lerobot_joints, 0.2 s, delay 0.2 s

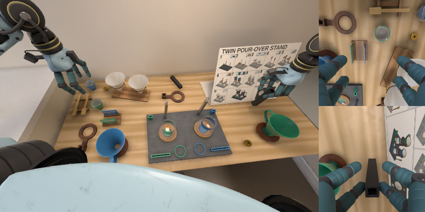R joints 79 57 -69 73 81 -100 3, 541 -404 943, 0 1 -100, 98 20 1, 30, tips 19 -23 131, 19 23 131, -19 18 132, -19 -17 132. L joints 122 89 -103 120 -79 106 50, 364 377 1021, 0 -1 -100, 95 30 0, 74, tips 18 45 131, 19 -45 131, -19 -45 131, -19 45 131. Torso joints 649. Base. Head 12 57. Camera 121 14 1335, 53 11 -84, 20 -98 0
{"right_j1.pos": 79.3, "right_j2.pos": 57.2, "right_j3.pos": -68.6, "right_j4.pos": 73.4, "right_j5.pos": 81.0, "right_j6.pos": -99.7, "right_j7.pos": 2.6, "right_grip.pos": 27, "right_thumb_x.pos": 18.6, "right_thumb_y.pos": -22.9, "right_thumb_z.pos": 131.0, "right_index_x.pos": 18.6, "right_index_y.pos": 23.2, "right_index_z.pos": 131.0, "right_middle_x.pos": -18.6, "right_middle_y.pos": 17.9, "right_middle_z.pos": 131.6, "right_ring_x.pos": -18.6, "right_ring_y.pos": -16.9, "right_ring_z.pos": 131.9, "left_j1.pos": 122.5, "left_j2.pos": 89.0, "left_j3.pos": -102.8, "left_j4.pos": 119.8, "left_j5.pos": -79.3, "left_j6.pos": 106.4, "left_j7.pos": 50.0, "left_grip.pos": 66, "left_thumb_x.pos": 18.3, "left_thumb_y.pos": 45.3, "left_thumb_z.pos": 131.0, "left_index_x.pos": 18.6, "left_index_y.pos": -44.8, "left_index_z.pos": 131.2, "left_middle_x.pos": -18.6, "left_middle_y.pos": -45.4, "left_middle_z.pos": 131.2, "left_ring_x.pos": -18.6, "left_ring_y.pos": 44.8, "left_ring_z.pos": 131.3, "t1.pos": 649.1, "forward.pos": 0.0, "left.pos": 0.0, "turn_left.pos": 0.0, "pan.pos": 11.6, "tilt.pos": 57.4}

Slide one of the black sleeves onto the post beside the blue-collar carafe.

{"right_j1.pos": 93.5, "right_j2.pos": 52.6, "right_j3.pos": -68.7, "right_j4.pos": 75.0, "right_j5.pos": 85.6, "right_j6.pos": -113.5, "right_j7.pos": 37.0, "right_grip.pos": 27, "right_thumb_x.pos": 18.6, "right_thumb_y.pos": -22.9, "right_thumb_z.pos": 130.9, "right_index_x.pos": 18.6, "right_index_y.pos": 23.0, "right_index_z.pos": 131.4, "right_middle_x.pos": -18.6, "right_middle_y.pos": 16.8, "right_middle_z.pos": 130.9, "right_ring_x.pos": -18.6, "right_ring_y.pos": -15.8, "right_ring_z.pos": 131.0, "left_j1.pos": 122.5, "left_j2.pos": 89.0, "left_j3.pos": -102.8, "left_j4.pos": 119.7, "left_j5.pos": -79.2, "left_j6.pos": 106.4, "left_j7.pos": 50.0, "left_grip.pos": 66, "left_thumb_x.pos": 18.2, "left_thumb_y.pos": 45.6, "left_thumb_z.pos": 130.9, "left_index_x.pos": 18.6, "left_index_y.pos": -45.6, "left_index_z.pos": 131.1, "left_middle_x.pos": -18.6, "left_middle_y.pos": -45.7, "left_middle_z.pos": 131.2, "left_ring_x.pos": -18.6, "left_ring_y.pos": 45.4, "left_ring_z.pos": 131.2, "t1.pos": 649.0, "forward.pos": 0.0, "left.pos": 0.1, "turn_left.pos": 0.0, "pan.pos": 11.6, "tilt.pos": 57.4}
